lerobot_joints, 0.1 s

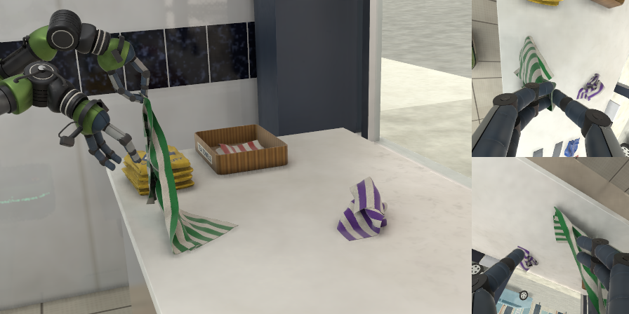R joints -27 -19 120 -57 -76 -82, 456 -169 253, 51 -3 -86, -43 85 -28, 69, tips 0 -44 145, 12 43 147, -12 42 146. L joints -32 0 120 -32 -61 -149, 541 29 350, 43 -2 -90, 90 -1 43, 0, tips 0 7 146, 12 -4 145, -12 -5 148. Torso joints 841. Base. Camera 287 -1438 644, 31 90 -30, 94 -34 -5
{"right_j1.pos": -27.3, "right_j2.pos": -18.8, "right_j3.pos": 120.0, "right_j4.pos": -56.9, "right_j5.pos": -76.1, "right_j6.pos": -81.9, "right_grip.pos": 55, "right_thumb_x.pos": 0.0, "right_thumb_y.pos": -43.8, "right_thumb_z.pos": 145.4, "right_index_x.pos": 11.5, "right_index_y.pos": 42.6, "right_index_z.pos": 146.5, "right_middle_x.pos": -11.5, "right_middle_y.pos": 42.5, "right_middle_z.pos": 146.2, "left_j1.pos": -31.9, "left_j2.pos": -0.3, "left_j3.pos": 119.5, "left_j4.pos": -31.9, "left_j5.pos": -61.3, "left_j6.pos": -148.7, "left_grip.pos": 0, "left_thumb_x.pos": 0.0, "left_thumb_y.pos": 7.4, "left_thumb_z.pos": 145.8, "left_index_x.pos": 11.5, "left_index_y.pos": -4.5, "left_index_z.pos": 145.5, "left_middle_x.pos": -11.5, "left_middle_y.pos": -5.3, "left_middle_z.pos": 147.9, "t1.pos": 840.8, "forward.pos": 0.0, "left.pos": 0.0, "turn_left.pos": 0.0}

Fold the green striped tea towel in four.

{"right_j1.pos": -32.4, "right_j2.pos": -18.6, "right_j3.pos": 111.8, "right_j4.pos": -61.3, "right_j5.pos": -76.8, "right_j6.pos": -68.0, "right_grip.pos": 55, "right_thumb_x.pos": 0.0, "right_thumb_y.pos": -43.7, "right_thumb_z.pos": 145.4, "right_index_x.pos": 11.5, "right_index_y.pos": 42.6, "right_index_z.pos": 146.5, "right_middle_x.pos": -11.5, "right_middle_y.pos": 42.8, "right_middle_z.pos": 146.2, "left_j1.pos": -30.8, "left_j2.pos": 4.8, "left_j3.pos": 118.2, "left_j4.pos": -30.8, "left_j5.pos": -64.0, "left_j6.pos": -150.9, "left_grip.pos": 0, "left_thumb_x.pos": 0.0, "left_thumb_y.pos": -6.0, "left_thumb_z.pos": 139.3, "left_index_x.pos": 11.5, "left_index_y.pos": 2.4, "left_index_z.pos": 142.4, "left_middle_x.pos": -11.5, "left_middle_y.pos": 7.1, "left_middle_z.pos": 142.3, "t1.pos": 840.8, "forward.pos": 0.1, "left.pos": -0.2, "turn_left.pos": 0.0}
